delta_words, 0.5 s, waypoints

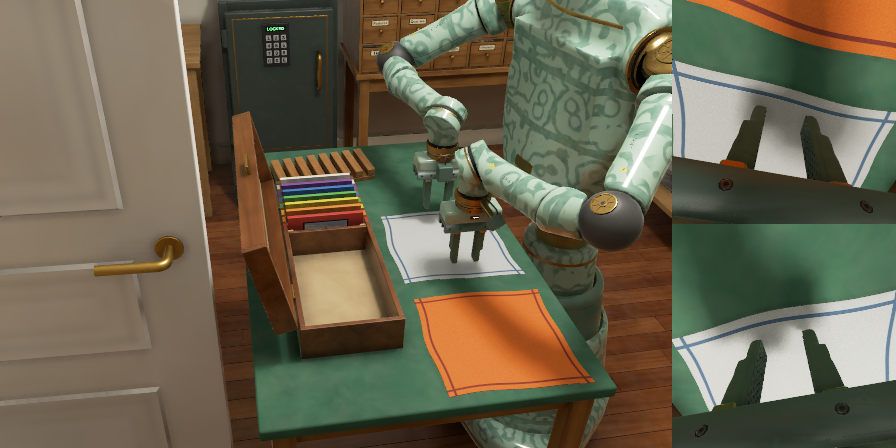R 233 793 1290, 0 100 0, 99 0 13, 35. L 264 793 1083, 0 100 0, -99 0 -14, 34. Base. Camera 1657, 0 55 83, 100 0 0

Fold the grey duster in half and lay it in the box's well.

R right 1 down 31 away 2 tipaway 0 L left 1 down 32 away 2 tipaway 0 B500500500
